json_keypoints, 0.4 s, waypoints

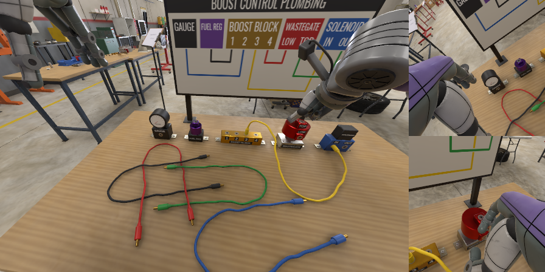R 554 -215 1024, 29 26 -92, 64 -77 -1, 14, tips 17 27 106, 17 68 108, 6 43 74, -10 40 66. L 405 232 1180, 0 0 -100, -100 0 0, 96, tips 15 12 123, 21 -106 124, 4 -106 125, -13 -107 122. Base. Camera 197 8 1228, 77 8 -63, 10 -100 0
{"right": {"points": [518.2, -245.4, 1134.7, 542.6, -201.5, 1024.4, 564.6, -227.8, 1024.1], "thumb": [17.2, 26.5, 106.4], "index": [17.2, 68.1, 107.7], "middle": [6.3, 43.4, 74.1], "ring": [-9.9, 40.4, 65.9]}, "left": {"points": [404.9, 232.2, 1299.7, 346.8, 232.4, 1179.7, 462.8, 232.4, 1179.7], "thumb": [15.0, 12.0, 123.1], "index": [21.1, -105.7, 124.2], "middle": [4.0, -106.2, 125.3], "ring": [-12.5, -106.9, 121.5]}, "base": [0.0, 0.0, 0.000]}

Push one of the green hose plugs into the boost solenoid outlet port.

{"right": {"points": [501.7, -115.1, 1122.8, 508.0, -63.8, 1013.1, 538.5, -80.2, 1012.7], "thumb": [17.2, 26.4, 106.4], "index": [17.2, 67.9, 107.7], "middle": [6.3, 43.5, 73.6], "ring": [-9.9, 40.4, 66.0]}, "left": {"points": [404.7, 232.6, 1299.9, 346.7, 232.5, 1179.9, 462.7, 232.6, 1179.9]}}
